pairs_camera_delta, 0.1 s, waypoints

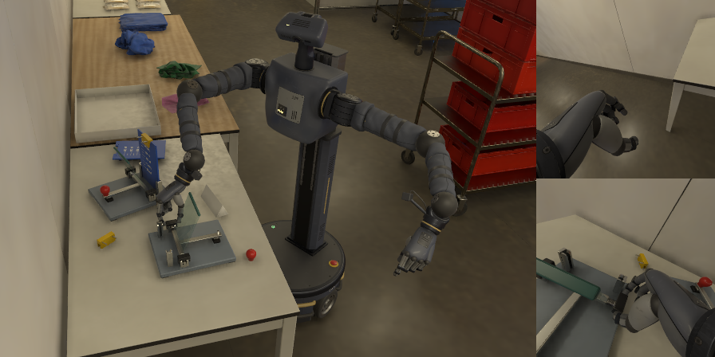R -332 144 1751, 5 96 29, -92 16 -35, 22, tips 18 21 124, 17 71 125, 6 45 62, -10 43 56, -22 42 51. L 385 256 1511, -34 69 64, 38 -52 77, 30, tips 15 -16 124, 15 -77 126, 7 -44 74, -10 -40 66, -22 -39 60. Base. Camera 1986, 5 -82 -56

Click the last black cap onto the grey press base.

R: position x=+1 y=-4 z=-3 rotation rx=+0.0 ry=-0.2 rz=-0.4 grip=+7 thumb thumb_x=-1 thumb_y=-5 thumb_z=+0 index index_x=-1 index_y=+5 index_z=+0 middle middle_x=+0 middle_y=+0 middle_z=+2 ring ring_x=+0 ring_y=+0 ring_z=+1 little little_x=+1 little_y=+0 little_z=+2 | L: position x=+0 y=+0 z=+0 rotation rx=+0.1 ry=+0.3 rz=+0.4 grip=+1 thumb thumb_x=+0 thumb_y=+0 thumb_z=+0 index index_x=+0 index_y=+0 index_z=+0 middle middle_x=+0 middle_y=+0 middle_z=+0 ring ring_x=+0 ring_y=+0 ring_z=+0 little little_x=+0 little_y=+0 little_z=+0 | base forward=+0 left=+0 turn_left=+0.1
